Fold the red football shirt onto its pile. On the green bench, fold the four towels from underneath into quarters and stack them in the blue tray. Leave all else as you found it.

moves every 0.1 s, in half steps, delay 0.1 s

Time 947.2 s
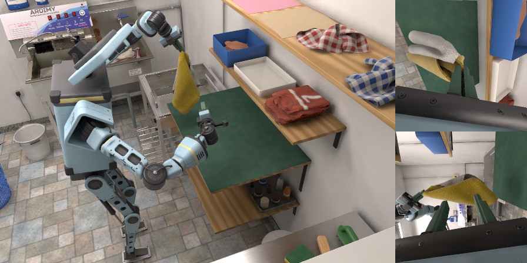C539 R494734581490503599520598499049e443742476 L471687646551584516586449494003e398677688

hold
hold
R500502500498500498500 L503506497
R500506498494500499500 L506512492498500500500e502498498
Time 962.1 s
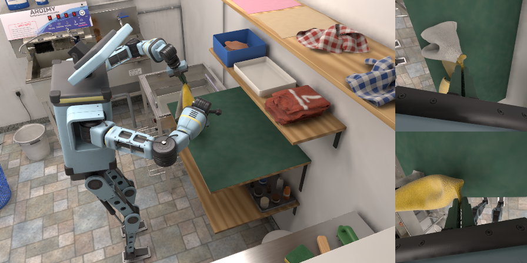C539 R489761579493588547529547417004e455717486 L471739650534593510594466496003e397702697

R528532506493502487500 L523518495501500496500
R528532504495502487500 L523518495
R528530504495500487500 L523518495502500498500
R528532504493500489500 L523518495502500498500
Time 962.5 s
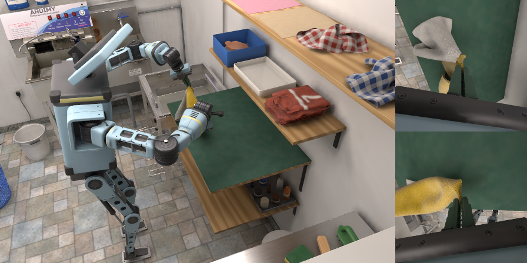C539 R495768580501590543532541414004e456719489 L476743649537592511593464496003e399704695

R528532506493502489500 L521518495500500498500
R528532506493502489500 L523518495499500496500
R528532504493502489500 L523518495501500496500
R526532504493504489500 L523516495
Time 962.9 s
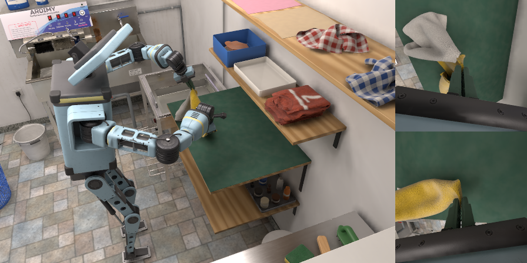C539 R501775581508592539534534412004e457720493 L481747648539591511592461496003e402707692

R526532504492504490500 L523516493501500496500
R528532504492502490500 L523516493
R526530506493502489500 L525516494501498496500
R526530504493502489500 L525514492501498496500
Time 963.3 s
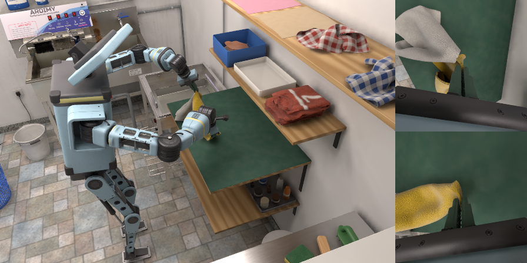C539 R507782582516593534535527410004e458723498 L486751647541590512591459495003e404709689

R526532504493502489500 L523516491501500496500e511502485
R526532504493502489500 L523516493501500496500
R526530504493502489500 L523514493501500496500
R521526503494502491500 L519512494501500496500
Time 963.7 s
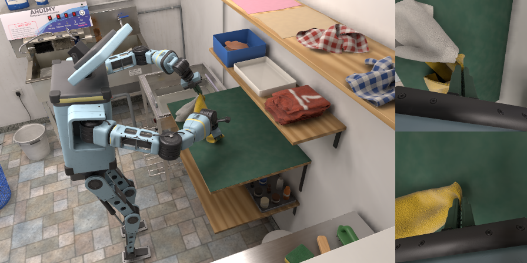C539 R512789583523593530535520409004e458725503 L491754645544589513590456495003e407710686

R515518503496502493500 L516508496
R508508500
hold
R500500500498500500500
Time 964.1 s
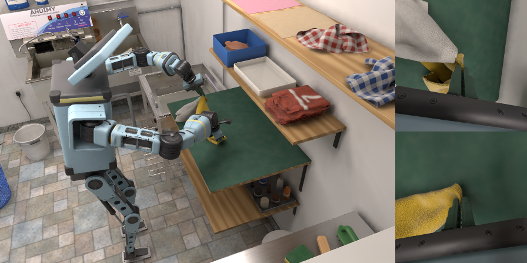C539 R515792584528592527535517408004e458726506 L494756644545588513589455495003e408711684

hold
L500500500
hold
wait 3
R500510500
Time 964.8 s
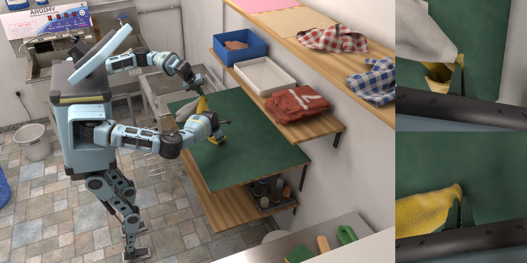C539 R515792584527592527535517408004e458726506 L494756644545588513589455495003e408711684

R500518500500500500512
hold
R502502498500500498522
R502496498
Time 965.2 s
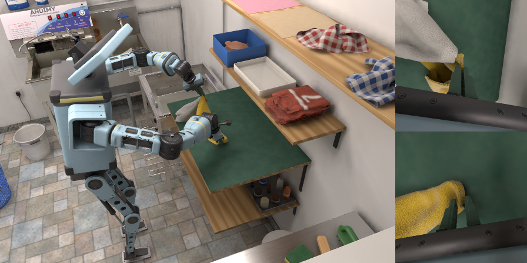C539 R515794584527592527535517408023e458728507 L494756644545588513589455495003e408711684

R501498496500500500514
R502498498
R502496498
R500484498
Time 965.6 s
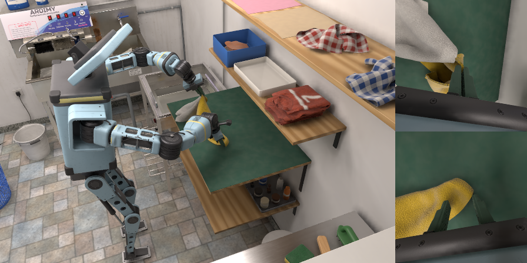C539 R515794583527592527535517408044e458727506 L494756644545588513589455495003e408711684

R500472498
R494464499498498500500e505474493
R486462501497496503500
R476464501495486505500
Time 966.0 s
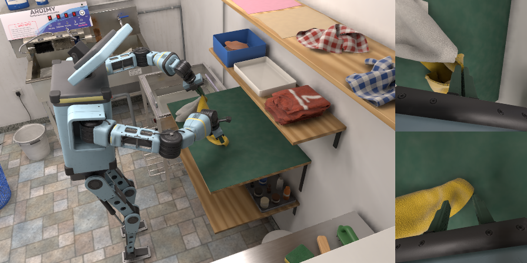C539 R515788583527593527536516408044e459724505 L494756644545588513589455495003e408711684

R465472500492476508503
R459478499490474508500
R457482501490474508500
R455484502490472508500
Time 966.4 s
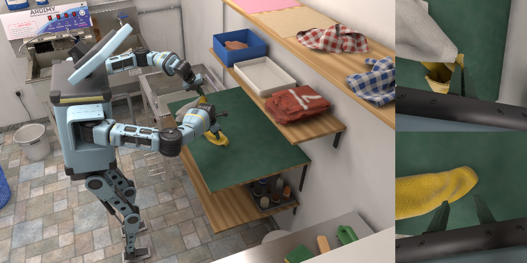C539 R507782583518595525550513414047e459720504 L494756644545588513589455495003e408711684

R455484500490472510500
R456484498490472510500
R456484498492472508503
R455484500492472508500
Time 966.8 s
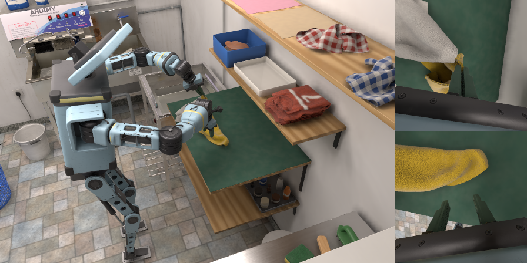C539 R497778583506598520566511426047e460718504 L494756644545588513589455495003e408711684

R457484499490474508500
R465486500492480508500
R475490499493486506500
R486496501497492503500
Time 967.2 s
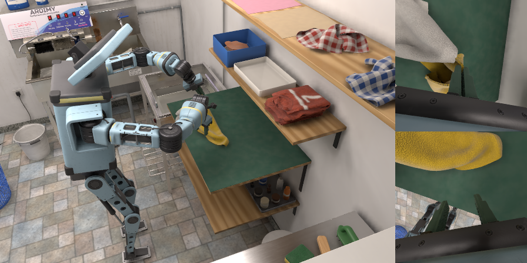C539 R489775583498599514577511437050e460715504 L494756644545588513589455495003e408711684

hold
hold
hold
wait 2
R500500500505498497500
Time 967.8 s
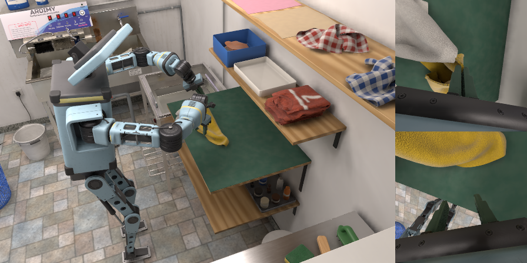C539 R488775583497599513579511439050e460715505 L494756644545588513589455495003e408711684

R498502500513496493500
R496504499522496489500
R494506501527494484500
R492506502529494481500
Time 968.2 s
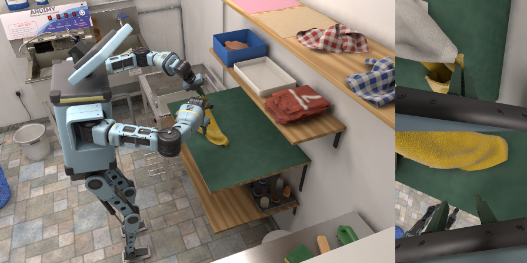C539 R487775583503597525581513443050e459717499 L494756644545588513589455495003e408711684

R492504502529494483500
R492504502529494483500
R492504502529492483500
R492504502529492483500
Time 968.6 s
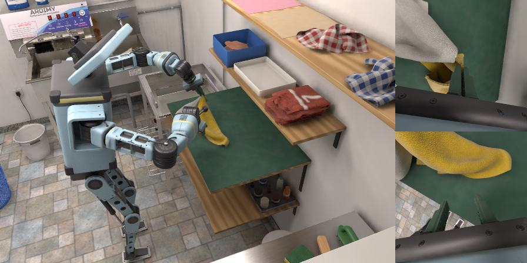C539 R486776584514588545585513449050e455721487 L494756644545588513589455495003e408711684

R492504502529494483500
R490502502529494483500e476518456
R490502500529494483500e474516459
R492502500529494481500
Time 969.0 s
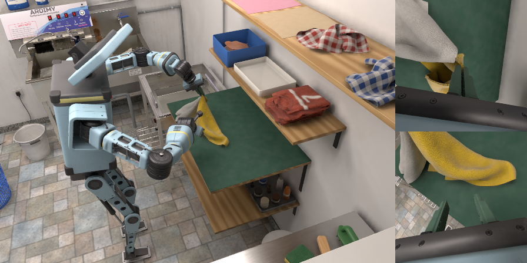C539 R484777584521574564589512457050e450726478 L494756644545588513589455495003e408711684

R492500500531492481500
R490502500529492483500
R489502498529494483500
R489500498529494483500
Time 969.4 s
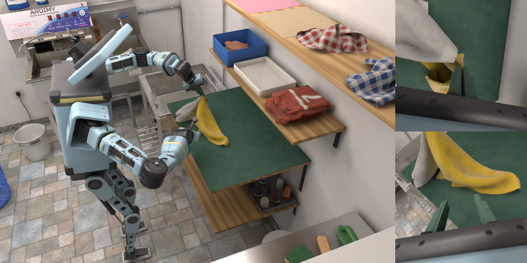C539 R482777584526555579593508463050e444731470 L494756644545588513589455495003e408711684

R489502498529494483500
R490500500531494481500
R489502498529494483500
R491500498524494486500
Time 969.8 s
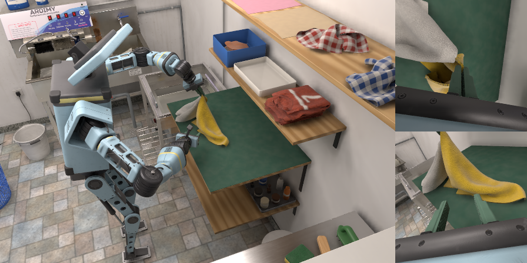C539 R479777584529533590595503469050e438737466 L494756644545588513589455495003e408711684

R493498497516496490500
R498500498509498494500
hold
hold
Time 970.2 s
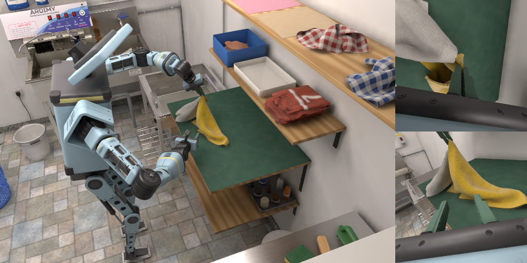C539 R478777583528521594596499471050e435740465 L494756644545588513589455495003e408711684

hold
R499500506495504503500 L504498499
R499502515491508506497 L506496501500500498500
R500504520486512509500 L511494502
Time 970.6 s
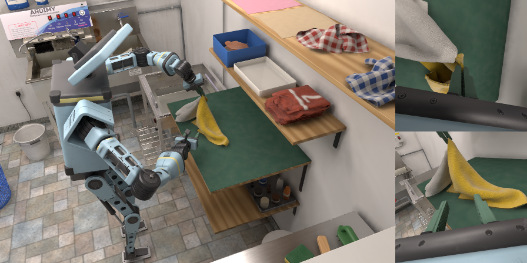C539 R478777584529524592595500470050e435742465 L494756644545588513589455495003e408711684

R501504522482514512500 L513492503502500498500
R501504524480516513500 L515490503502500498500
R503504524480518513500 L515490503
R503504524480518513500e508532543 L513492503500500498500
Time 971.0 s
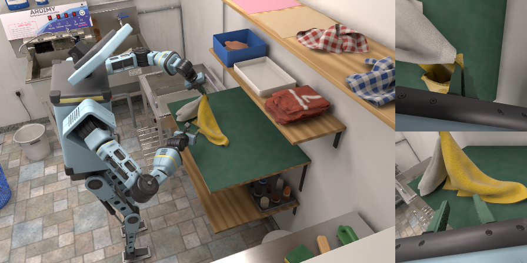C539 R479778589536539585591504460047e431753470 L497754645546587514589454495003e409710682

R501504524480518513497e514520546 L513492503
R500504527480516513500 L513492503502500498500
R502502526480516513500 L515490503501500496500
R501506522480518513500 L515496503
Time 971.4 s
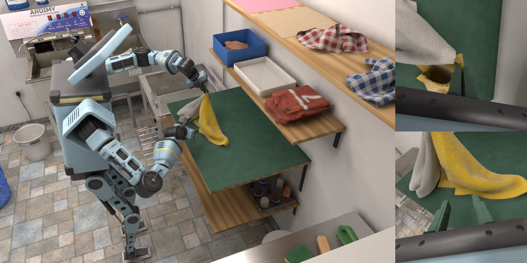C539 R479779595542554573585505447044e433759480 L500752645548587514588453494003e410709681

R499504523480518513497 L515494503
R499504525480516513500 L515490503502500498500
R499504525480516513500 L513490503501500496500
R499504523478516513500 L513492503
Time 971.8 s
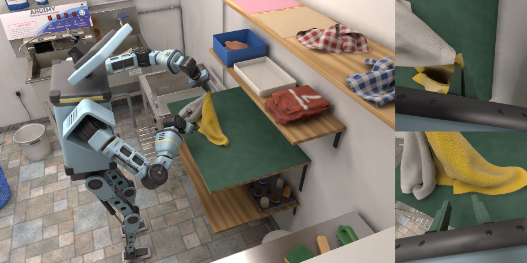C539 R479780600545567559577505436041e438761493 L503751646549586515587452494003e411709679

R499502523478516513497 L515492503
R499500523480516513500 L515490503500500498500
R497502523480518511500 L515490503
R497502523480518511500 L513490503501500496500
